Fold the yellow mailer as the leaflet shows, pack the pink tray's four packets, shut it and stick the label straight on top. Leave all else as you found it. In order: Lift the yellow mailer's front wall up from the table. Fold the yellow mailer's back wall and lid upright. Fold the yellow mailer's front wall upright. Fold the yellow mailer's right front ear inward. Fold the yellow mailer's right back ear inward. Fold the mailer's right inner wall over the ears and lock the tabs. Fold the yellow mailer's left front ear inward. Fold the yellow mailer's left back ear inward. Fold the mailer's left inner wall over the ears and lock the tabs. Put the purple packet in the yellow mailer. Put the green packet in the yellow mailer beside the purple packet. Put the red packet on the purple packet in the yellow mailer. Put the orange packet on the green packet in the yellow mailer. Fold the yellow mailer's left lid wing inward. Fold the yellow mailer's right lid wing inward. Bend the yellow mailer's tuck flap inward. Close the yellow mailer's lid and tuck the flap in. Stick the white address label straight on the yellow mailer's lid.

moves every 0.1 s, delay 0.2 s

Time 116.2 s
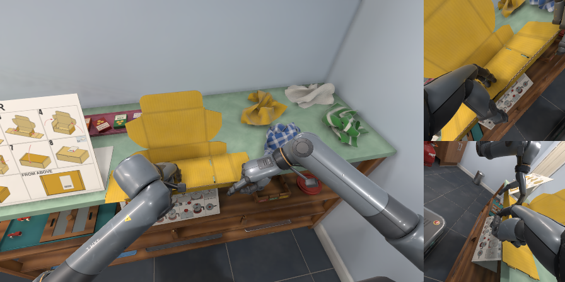C547 R529642331483598499402483491000t535577594i529610621m506541565r487537560e605601260 L469639328504599488491489401076t517500624i528406625m506408624r483406621e409616244

R489489527500499498500
R481489524500498497500 Lm500490501
R475492518500498497500
R470495510500496498500i500502499 Lm500490501
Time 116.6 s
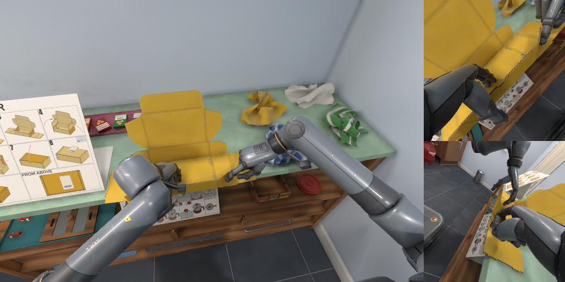C547 R527638342485599498402485490000t535577594i529609621m506541565r487537560e602601270 L469639328503599489491489401076t517500624i528406625m506408624r483406621e409616244

R469498501500495499500 Lm500489501
R471503492501494500500i500503499
R477506486500495501500i500504498
R484506486500497500500 Lm500488501
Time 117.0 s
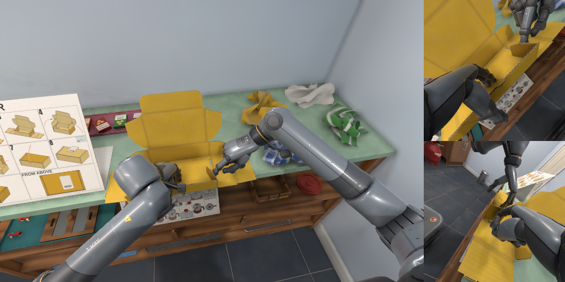C547 R514636344488599498402488482000t535577594i529608621m506541565r487537560e594602281 L469639328503599489491489401076t517500624i528406625m506408624r483406621e409616244

R492504491500499500500i500503499
R496503496 Lm500488501
Ri500501500 Lm500487501
R500501501
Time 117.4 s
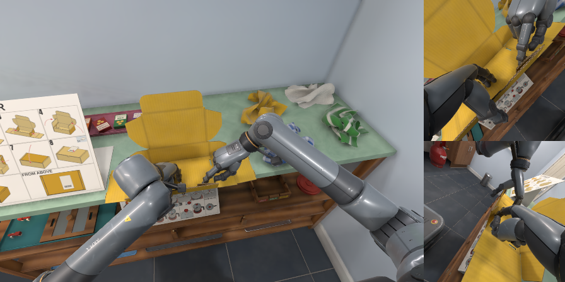C547 R509638340488599498403488480000t535577594i530612620m506541565r487537560e593603281 L469639328503599489491489401077t517500624i528406625m506408624r483406621e409616244

Ri500499500
R506499508 Lm500487500
R517496520500503500500
R529495524500506500500i500499501 Lm500487500
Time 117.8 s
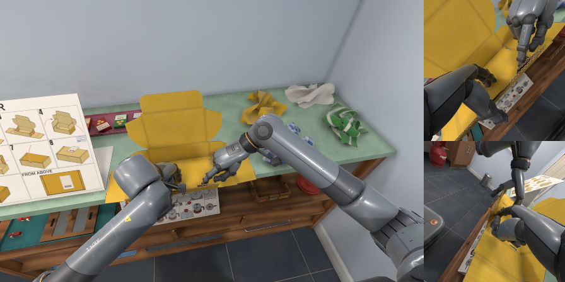C547 R510638341488599498403488480000t535577594i530611620m506541565r487537560e593603281 L469638328504599489491489401077t517500624i528406625m506407625r483406621e409616244

R537495516499507500500
R536496517500507499500 Lm500486500
R527495532501505496500
R520495545500503493500
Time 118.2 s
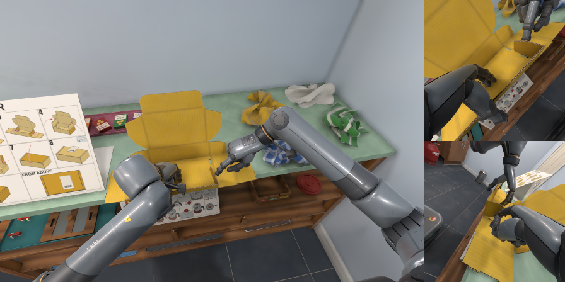C547 R522635347488599498402487488000t535577594i530611621m506541565r487537560e596601279 L469639328503599489491489401077t517500624i528406625m506407624r483406621e409616244

R516495550500502492500
R513498550501502493500
R507503549501502495500
R499507542500501497500
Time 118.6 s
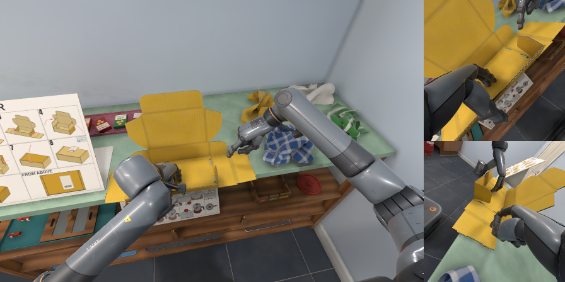C547 R532633365496600500400496493000t535577594i530610621m506541565r487537560e594595288 L469639327504599488491489401077t517500624i528406625m506407624r483406621e409616244

R493508529 Lm500486501
R485507517
R476507510
R474508502
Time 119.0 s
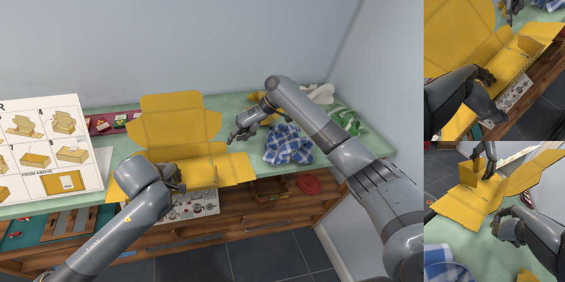C547 R531635380499600499400499494000t535577594i530610621m506541565r487537560e584591301 L469639327504599489491489401077t517500624i528406625m506407624r483406621e409616244

R482510493 Lm500486500
R495507484
R506500476
R506495471500502502500
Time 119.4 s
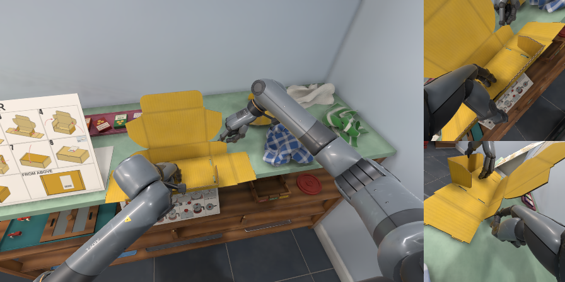C547 R523638379500600500400500494000t535577594i530610621m506541565r487537560e579592303 L469638328504599489491489401077t517500624i528406625m506407625r483406621e409616244

R500496469500505503500i500501499 Lm500485500
R492498469499510504500
R485500471499516504500i500501499
R479501474500521503500
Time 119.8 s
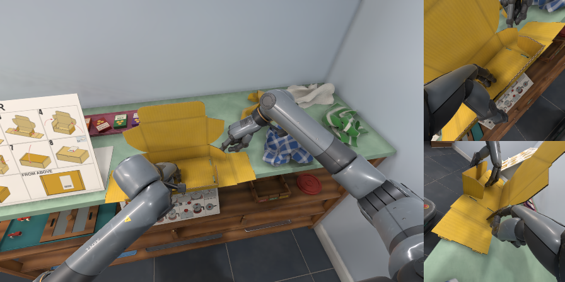C547 R524636366497600501400497500000t535577594i529609621m506541565r487537560e589597292 L469638328503599489491489401077t517500624i528406625m506407625r483406621e409616244

R474502479500525502500
R472503487499524502500
R472505496499520501500 Lm500485499
R476506505500513500500
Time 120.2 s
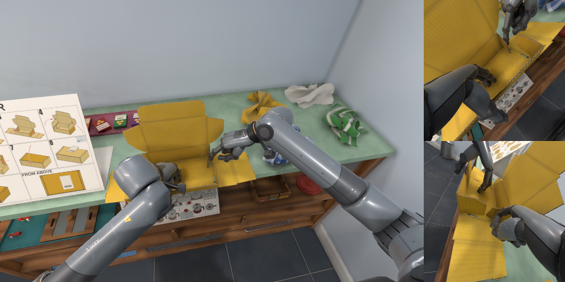C547 R514636355494600502405493532000t535577594i529609621m506541565r487537560e594603280 L469638328503599489491489401077t517500624i528406625m506406625r483406621e409616244

R482506512
R490505512
R496503507500500500500i500502500
Lm500487500
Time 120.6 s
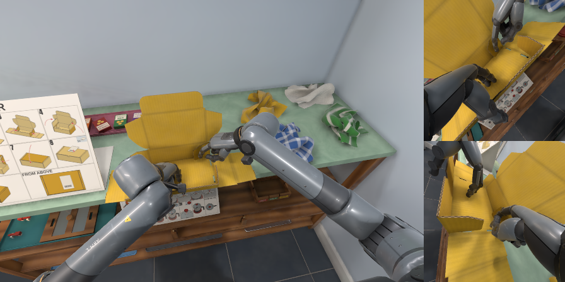C547 R505638357494600503412493546000t535577594i529609621m506541565r487537560e588608279 L469639328503599489491489401078t517500624i528406625m506405624r483406621e409616244

hold
hold
Ri500502499
hold
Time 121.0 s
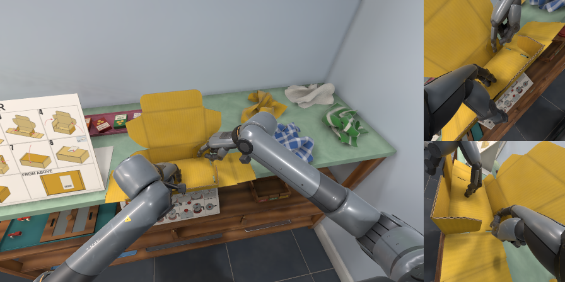C547 R505638358494600504412493546000t535577594i530611621m506541565r487537560e587608280 L469639328503599489491489401078t517500624i528406625m506405624r483406621e409616244

hold
Ri500501500 Lm500488501
R500502503
R500503504
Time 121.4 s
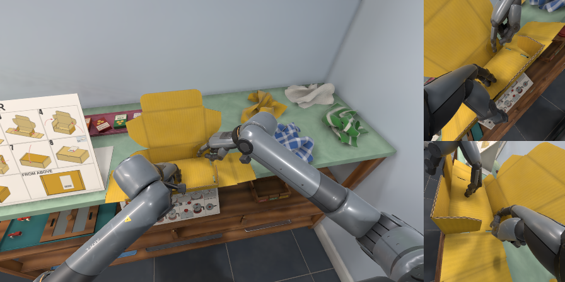C547 R505638358494600504412493546000t535577594i530611620m506541565r487537560e587608280 L469639328503599489491489401078t517500624i528406625m506405624r483406621e409616244

R500503504i500499500
Lm500489501
hold
Ri500500499
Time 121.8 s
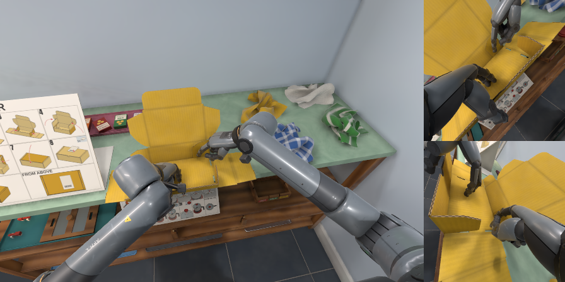C547 R505638358494600504412493546000t535577594i530611620m506541565r487537560e587608280 L469638328504599489491489401078t517500624i528406625m506405625r483406621e409616244

Lm500489500
R510497499500495500500
R525491495500489500500i500499500
R535490505499480499500i500500501
R534491520499471498500i500499501
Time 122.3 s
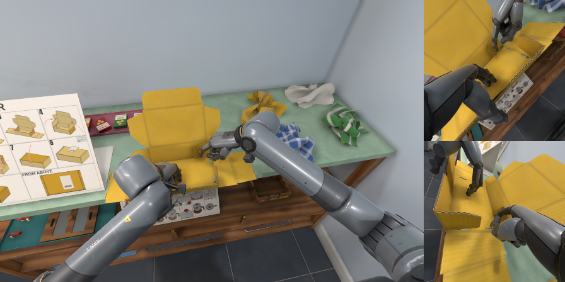C547 R508637358494600504409493542000t535577594i530611620m506541565r487537560e589607280 L469638328504599489491489401077t517500624i528406625m506406625r483406621e409616244

R525495526499474502500
R514502520499483508500
R507514515500489517500
R503525516500490525500
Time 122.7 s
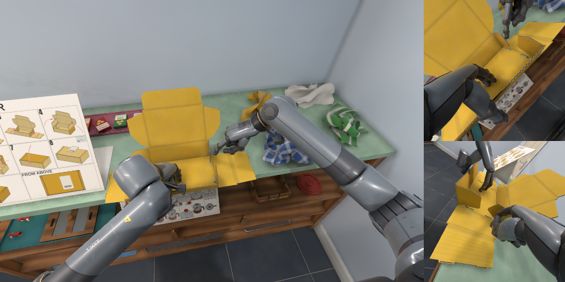C547 R521634364489599500401489507000t535577594i529610621m506541565r487537560e592598288 L469639327504599489491489401077t517500624i528406625m506406624r483406621e409616244

R499528524499491524500
R494522534499493516500 Lm500490501
R491514531500496508500
R491508519500498504500
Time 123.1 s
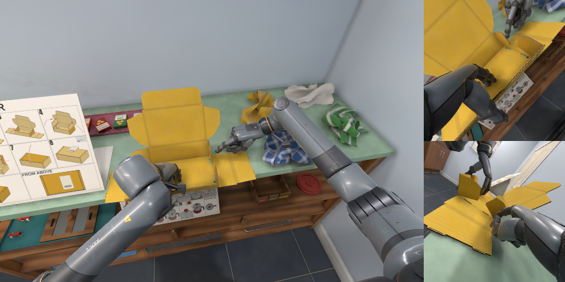C547 R520643372460592497408460495000t535577594i529610621m506541565r487537560e584601291 L469639328503599489491489401078t517500624i528406625m506406624r483406621e409616244

R486503508500500503500
R476500503499500504500
R476499500499500504500
R484498497500500503500 Lm500490500
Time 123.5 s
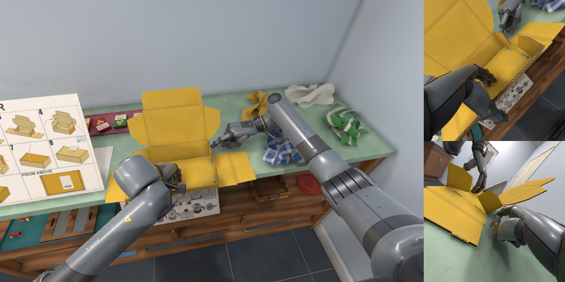C547 R514645378453588496412453492000t535577594i529610621m506541565r487537560e573598301 L469638328503599489491489401077t517500624i528406625m506406625r483406621e409616244

R495495492
R500492486i500501500
R502492486
R501495490
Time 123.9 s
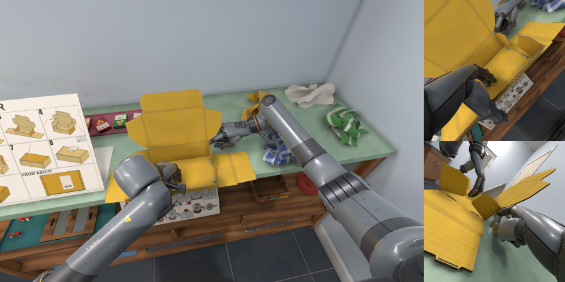C547 R508642375450587496414450492000t535577594i529609621m506541565r487537560e572600299 L469639328504599489491489401077t517500624i528406625m506406624r483406621e409616244

R499500499
R498506508i500501499 L499508500
R497509513
R497509514
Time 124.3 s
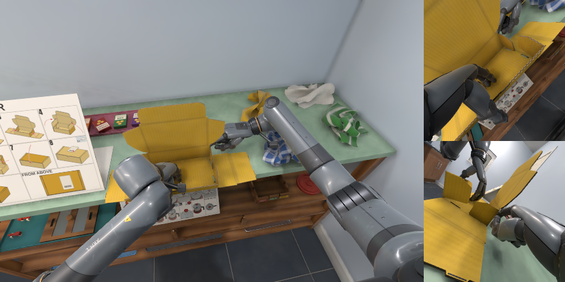C547 R508641373450587496414450492000t535577594i530610621m506541565r487537560e575602296 L469639328504599489491489401078t517500624i528406625m506406624r483406621e409616244

R498507512
R501505509
R514504507500501497500
R530504507500501494500
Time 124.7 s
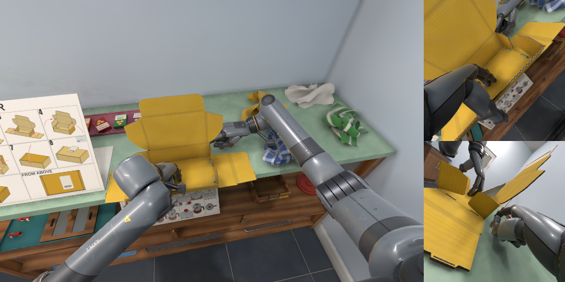C547 R508644377450587495414450492000t535577594i530610620m506541565r487537560e570599301 L469639327504599489491489401078t517500624i528406625m506406624r483406621e409616244

R535503503500501493500 Lm500491501
R528500499500502495500
R524496489500507496500
R525491477500514496500
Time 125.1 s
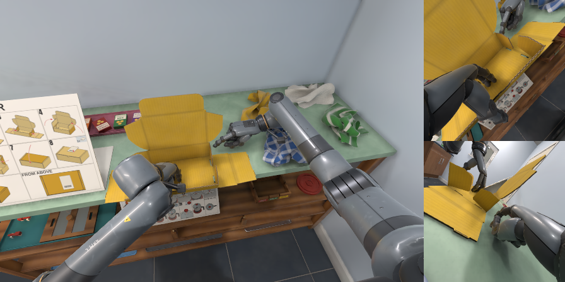C547 R519645378457590496410456493000t535577594i530610620m506541565r487537560e574598300 L469639327504599489491489401077t517500624i528406625m506406624r483406621e409616244

R526488467500517497500
R525490460500517499500e547509437
R524494454500517501500e542504432
R522499449501514504500 Lm500491501
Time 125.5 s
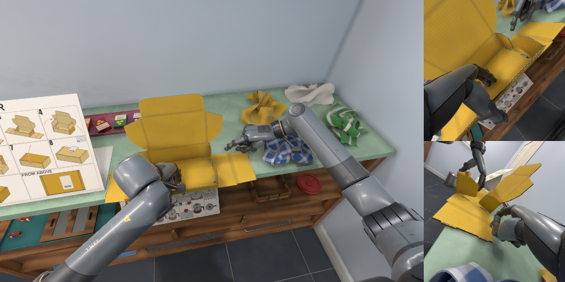C547 R530640368462592505408461511000t535577594i530610620m506541565r487537560e590603283 L469638328504599489491489401078t517500624i528406625m506406624r483406621e408616244

R521503447501512506500
R521505448501512506500
R520505449501511506500
R518504455501510505500
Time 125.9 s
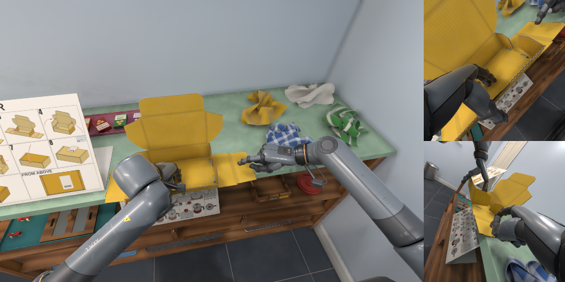C547 R540640342458589516416455531000t535577594i530610620m506541565r487537560e605604244 L469638328504599489491489401077t517500624i528406625m506406625r483406621e409616244

R514504464501508504500
R508503481500504502500
hold
R500502502 Lm500492501
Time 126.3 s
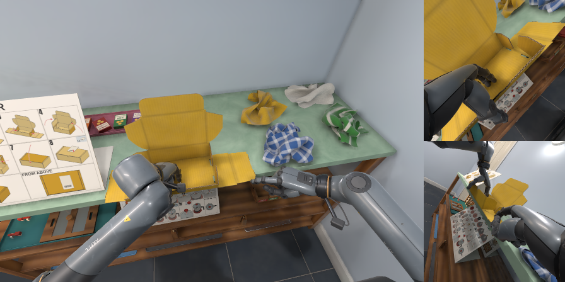C547 R546641327456587523423450539000t535577594i530610620m506541565r487537560e604602225 L469638328504599489491489401078t517500624i528406625m506406625r483406621e409616244

hold
hold
hold
R499500501
hold
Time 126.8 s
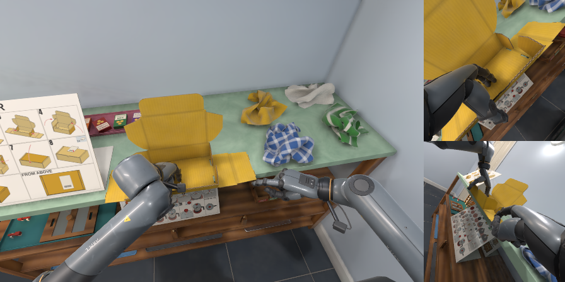C547 R546641327455587522423450539000t535577594i530610620m506541565r487537560e603601223 L469638328504599489491489401077t517500624i528406625m506406625r483406621e409616244

hold
R499505500500502501500 Lt500501500m500493501
R500523496502514503500 L499509501t500495500i500505500m500504500r501506500
R501540493504525505500 L499509502t500489500i499511500m500511500r501511500
R500536495504523504500 L499509502i499511500m500512500r501512500
R497524502503516503500 L499508501t500490500i499511500m500512501r501512500
